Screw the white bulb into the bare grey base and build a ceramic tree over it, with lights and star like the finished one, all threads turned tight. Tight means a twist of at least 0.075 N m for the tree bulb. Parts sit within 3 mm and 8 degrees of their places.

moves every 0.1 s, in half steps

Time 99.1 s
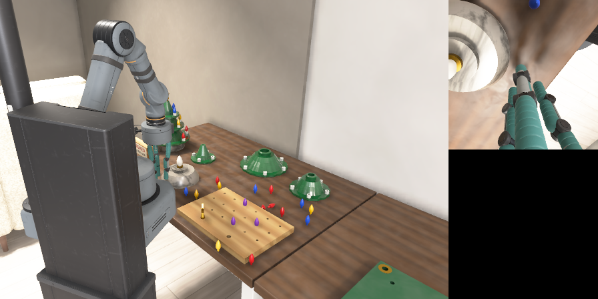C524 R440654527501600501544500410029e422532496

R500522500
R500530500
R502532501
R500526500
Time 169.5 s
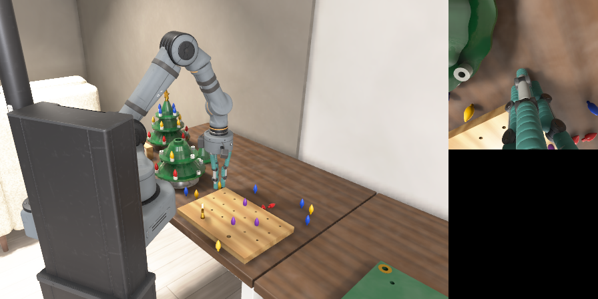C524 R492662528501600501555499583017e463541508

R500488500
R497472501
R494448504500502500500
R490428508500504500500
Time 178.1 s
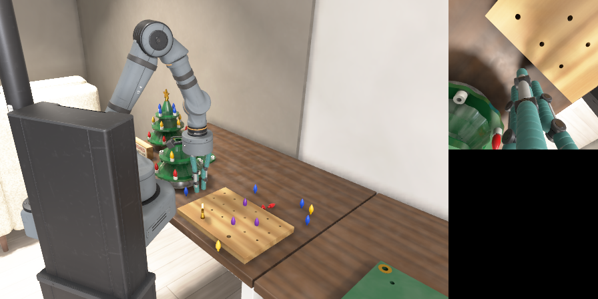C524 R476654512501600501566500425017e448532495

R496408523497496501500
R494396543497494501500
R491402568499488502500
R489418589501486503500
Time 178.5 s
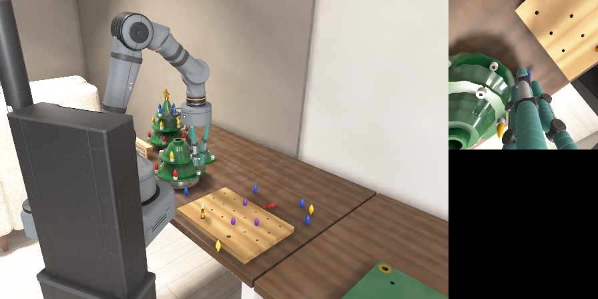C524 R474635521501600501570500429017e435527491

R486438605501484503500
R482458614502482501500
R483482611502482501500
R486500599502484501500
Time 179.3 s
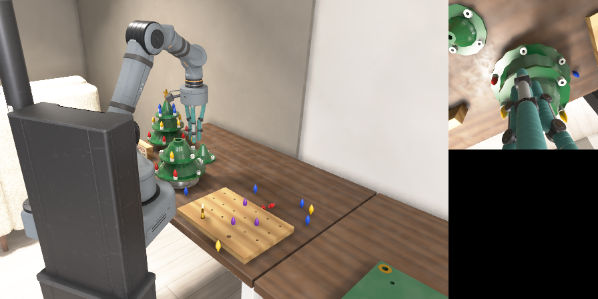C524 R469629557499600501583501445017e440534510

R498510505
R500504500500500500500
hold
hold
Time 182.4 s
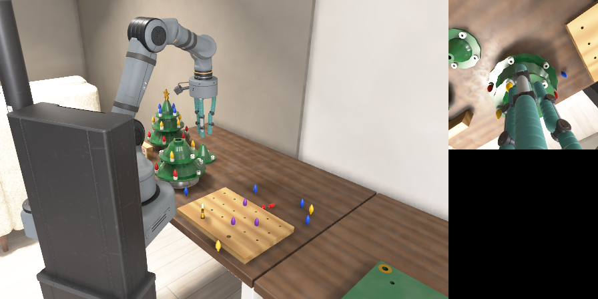C524 R480620550500600502574501433029e443531505

R600498433499538502500
R602512429497538501500
R604520430498538499500
R604528430498538499500
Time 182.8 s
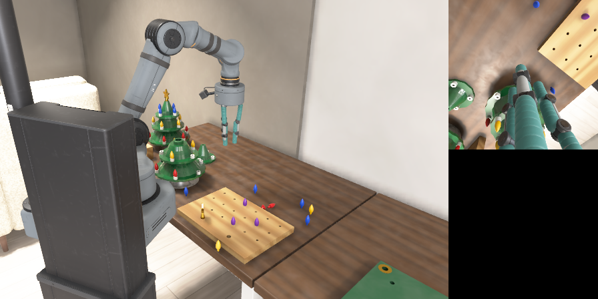C524 R500622536499600501555502416029e455532502

R601532431498538499500
R601536431501538498500
R600538433501536498500
R598540432499536497500
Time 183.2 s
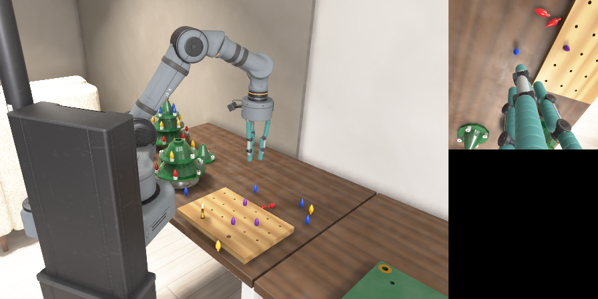C524 R525631519499600501526501403029e472536499

R598542434498536499500
R598544434500536500500
R599546435501536498500e582544473
R597548436500536496500e578550473
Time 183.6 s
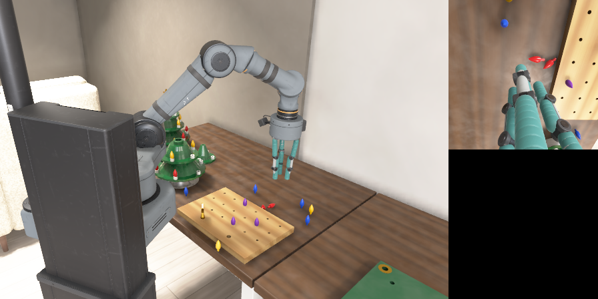C524 R544639506499600501501501400029e491545494

R591546438499534497500e578552472
R584544445501530498500
R575540450501528498500
R559532461500522496500
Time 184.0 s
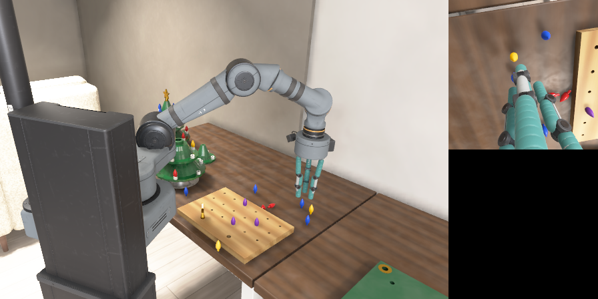C524 R563649494499600501477500403029e508556487

R545526472500516496500
R529518484499510497500
R520510489499506497500
R511504496
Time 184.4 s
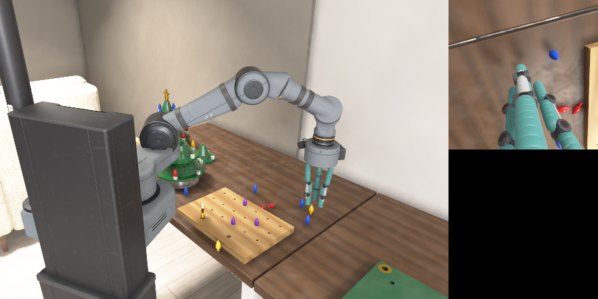C524 R571653489500600500468500405029e515561485

R503500499501500498500
R499500502
hold
R499502502
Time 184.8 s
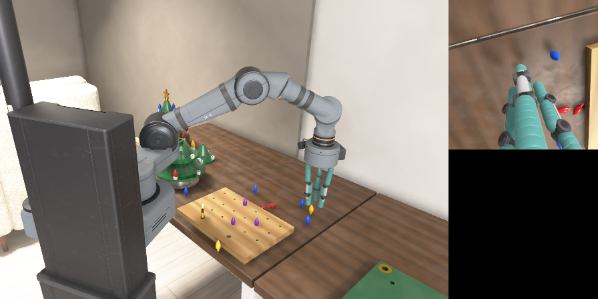C524 R571654489501600501468501405029e514561484

R498510499
R498522499
R500530500
R502532501
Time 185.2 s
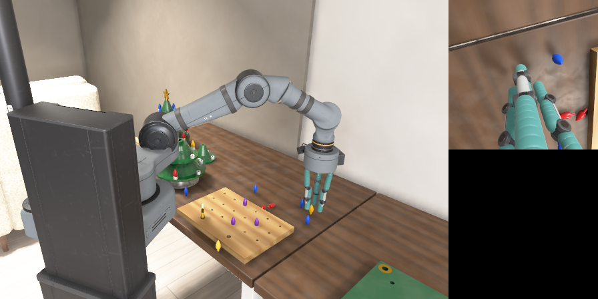C524 R570659489500600501468501405029e515563485

R500526500
R500518500
R500510500
hold
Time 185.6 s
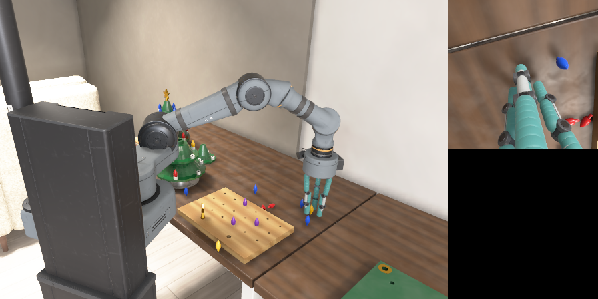C524 R571662489501600501468501405029e516565485

hold
R500500500500500500484
hold
hold
hold
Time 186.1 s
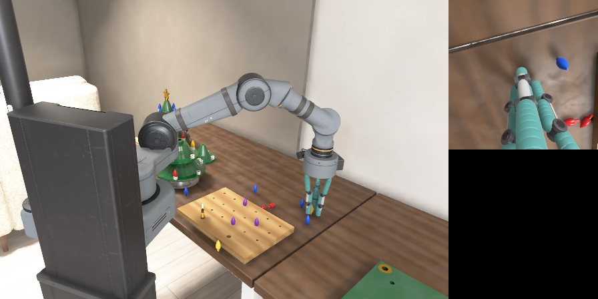C524 R571662489501600501468501405018e516565485

hold
hold
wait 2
R500486500
R497468501
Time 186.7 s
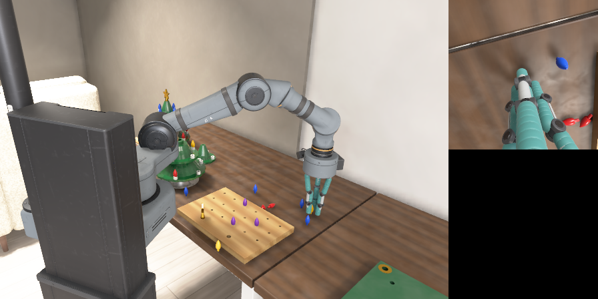C524 R571661489501600501468501405017e516565485

R486446507
R467428516
R436422530
R409428542
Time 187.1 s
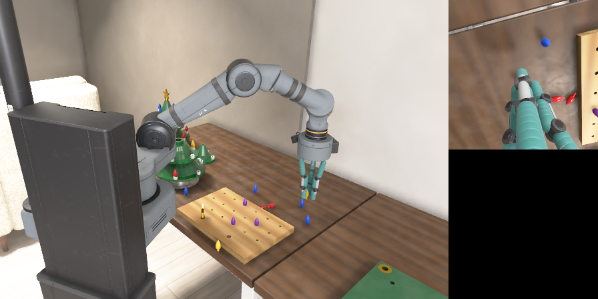C524 R563647492501600501468502405017e506554487

R391440552
R383450555
R381458556
R378464557
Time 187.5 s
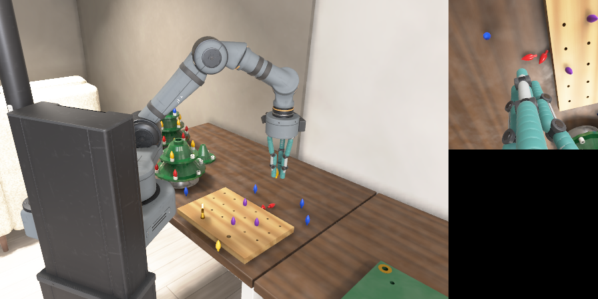C524 R539635504502600501468502405017e483541492

R378470557
R375476558e400474517
R375480558e402480513
R375482558
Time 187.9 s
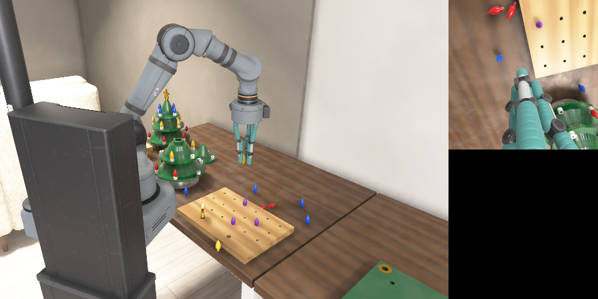C524 R512630517501600501468501405017e460534495

R378484557
R378490557
R386496554
R396500550
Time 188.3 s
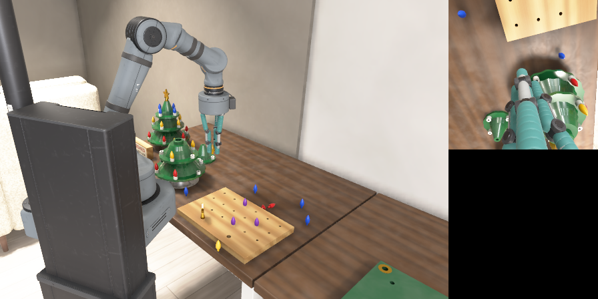C524 R488627527501600501468501405017e441530496

R416506541
R434510530501500503500
R459514519
R480516511
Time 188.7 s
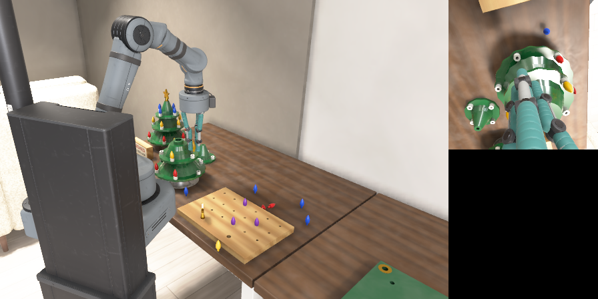C524 R470629536500600501468501405017e434530497

R494510504
hold
hold
hold
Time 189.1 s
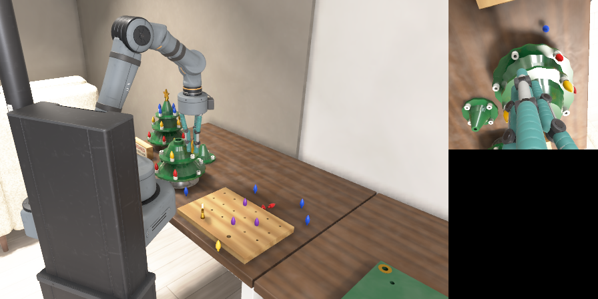C524 R469630536500600501468501405017e434530497

hold
R500502500
R500506500
R500508500
R500510500
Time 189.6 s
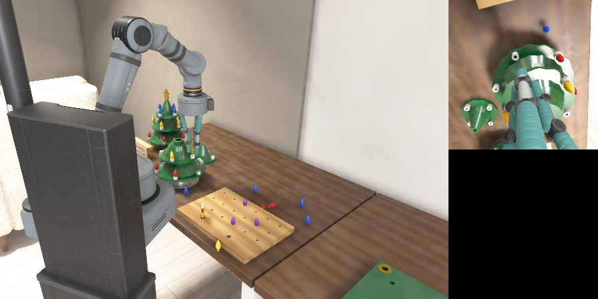C524 R470631536500600501468501405017e434530497

R500510500499500502500
R500510500
R499512502500500500500
R500512500
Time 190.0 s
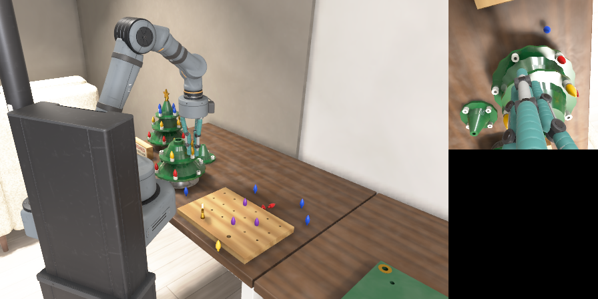C524 R470634536499600500468500405017e435531498

R500508500
hold
hold
hold
R500500500500500500512
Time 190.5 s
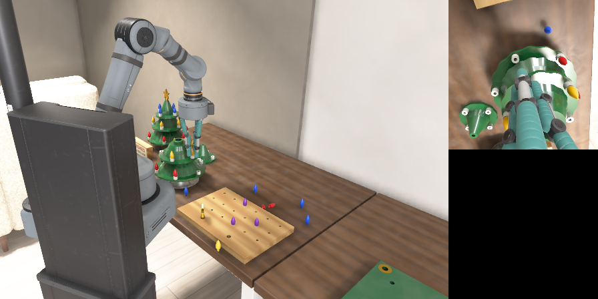C524 R470635536499600501468500405017e435531499

hold
hold
hold
hold
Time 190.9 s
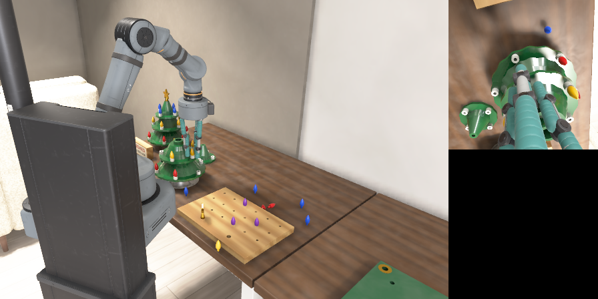C524 R470635536499600501468500405029e435531499

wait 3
R500498500
Re495508496
Re494516495
Re493520492
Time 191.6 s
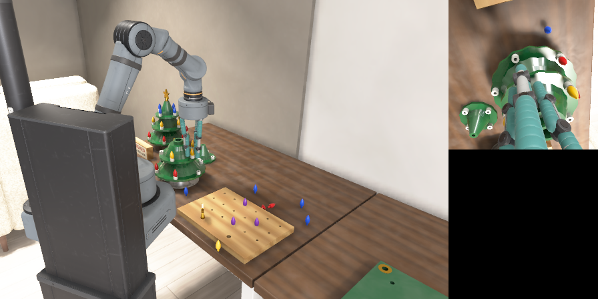C524 R470635536499600501468500405029e435533498

Re493522492
Re493526492
Re493524492
Re494524493
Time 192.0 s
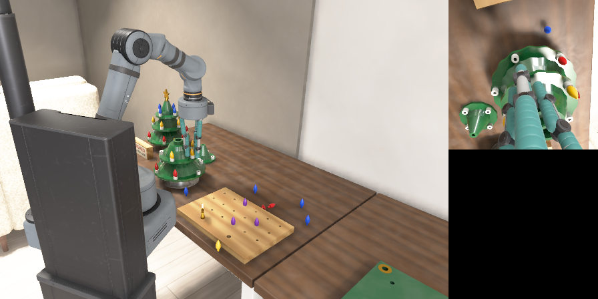C524 R469635536499600501468501405029e433538496

Re494526493
Re496528494
Re496530494
R500502500e497526497
